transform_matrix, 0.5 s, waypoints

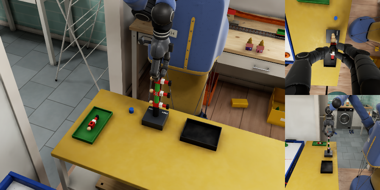R 651 34 277, 0 -1 -100, -100 1 0, 17, tips 0 -20 176, 15 20 178, -15 19 178. Camera 1595 313 1042, -70 -26 -67, -36 93 2
matrix: -0.010 -1.000 -0.002 0.651 -1.000 0.010 -0.008 0.034 0.008 0.001 -1.000 0.277; gripper: 0.017; thumb: 0.000 -0.020 0.176; index: 0.015 0.020 0.178; middle: -0.015 0.019 0.178

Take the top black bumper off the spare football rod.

matrix: -0.010 -1.000 -0.002 0.651 -1.000 0.010 -0.008 0.035 0.008 0.002 -1.000 0.297; gripper: 0.002; thumb: 0.000 -0.010 0.173; index: 0.015 0.011 0.175; middle: -0.015 0.012 0.176
